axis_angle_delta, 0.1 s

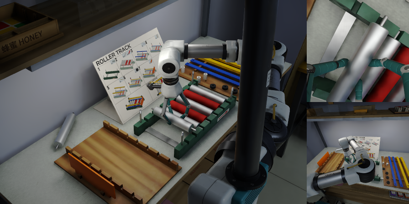R 473 -375 896, 0 -14 -99, 0 -99 14, 43, tips 0 -28 203, 23 15 200, -23 16 200. Base. Camera -163 513 1815, 51 -61 -61, -77 -64 -1

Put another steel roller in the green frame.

position: 0.0 0.0 -1.4; rotation: -0.66 -0.75 0.08 0.2; gripper: 2.8; thumb: 0.0 2.8 -0.8; index: -0.7 -2.0 -0.4; middle: 0.8 -1.9 -0.4
base: 0.0 0.0 0.0
